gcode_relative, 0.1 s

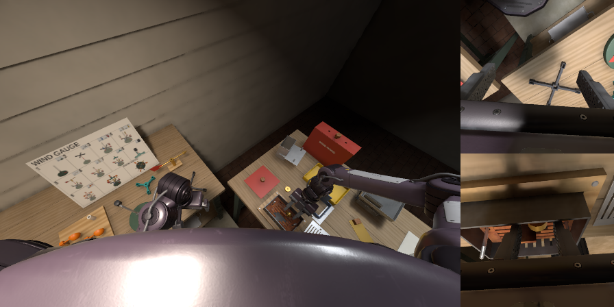R 298 -285 49, -31 37 -88, -77 -64 0, 42. L 270 148 234, 0 0 -100, 0 100 0, 110. Base. Camera 123 -1 843, 54 1 -84, 1 -100 0

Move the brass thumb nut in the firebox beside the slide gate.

T1 G91 G1 X-0.5 Y-0.4 Z-3.2 A0.1 B-0.3 C0.0 S15.7
